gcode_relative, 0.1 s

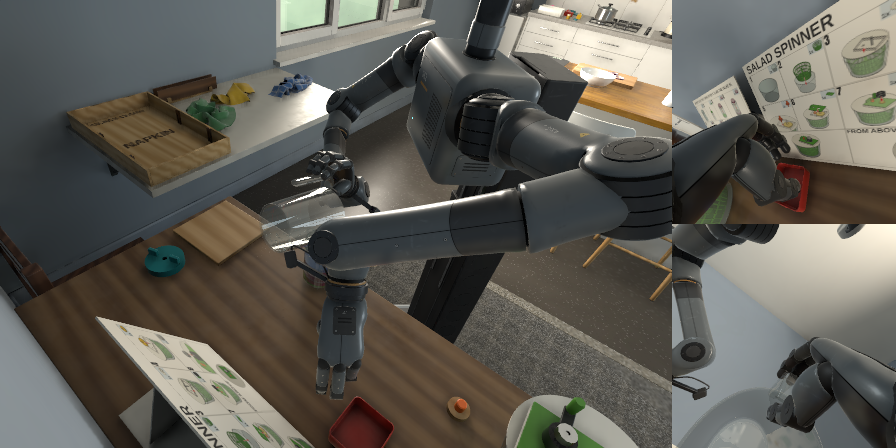R 373 162 304, 65 75 12, -9 -8 99, 39, tips 17 17 124, 26 71 124, 6 72 125, -14 64 121. L 369 496 169, 0 0 -100, -6 -100 0, 38, tips 16 -19 124, 26 -74 124, 6 -74 125, -13 -40 66. Base. Camera 436 794 747, -12 -75 -65, -99 8 10

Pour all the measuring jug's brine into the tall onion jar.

T1 G91 G1 X0.0 Y0.0 Z0.0 A0.0 B0.0 C0.0 S23.7
